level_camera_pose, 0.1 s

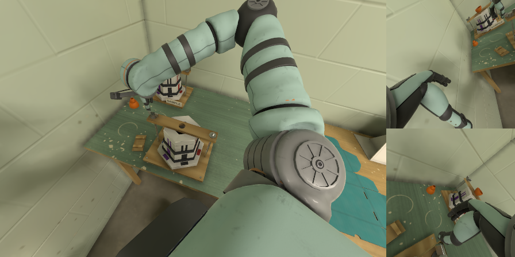R -142 362 389, 1 100 -1, -19 1 98, 38, tips 13 18 104, 17 68 105, 4 68 105. L -434 245 9, 0 100 0, 38 0 -93, 81, tips 13 11 103, 18 -88 105, 3 -90 105. Base. Head -42 46. Camera 568, 8 78 62, 100 -10 0
R465591347501600499481501598038t500500500i500500500m500500500 L392561252500600500538500407081t500500500i500500500m500500500 B500500500 E500500

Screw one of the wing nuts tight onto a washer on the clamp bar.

R465590346501600500481501598052t500486500 L392561252500600500538500407080i500499500
